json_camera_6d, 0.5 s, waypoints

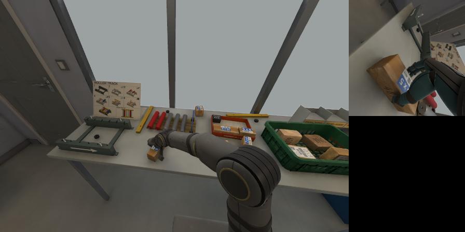R -101 180 676, 15 56 81, -90 -26 35, 56, tips 13 5 105, 18 73 105, 3 76 105. Base. Camera 1443, 0 -80 -60
{"arm": {"position": [-0.101, 0.180, 0.676], "rotation": [-0.402, 0.785, -0.471, -0.903, -0.256, 0.345], "gripper": 0.056, "thumb": [0.013, 0.005, 0.105], "index": [0.018, 0.073, 0.105], "middle": [0.003, 0.076, 0.105]}, "base": [0.000, 0.000, 0.000]}

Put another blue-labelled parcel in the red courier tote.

{"arm": {"position": [-0.101, 0.179, 0.676], "rotation": [-0.402, 0.785, -0.471, -0.903, -0.256, 0.345], "gripper": 0.050, "thumb": [0.013, 0.006, 0.105], "index": [0.018, 0.071, 0.105], "middle": [0.003, 0.067, 0.105]}, "base": [0.000, 0.000, 0.000]}
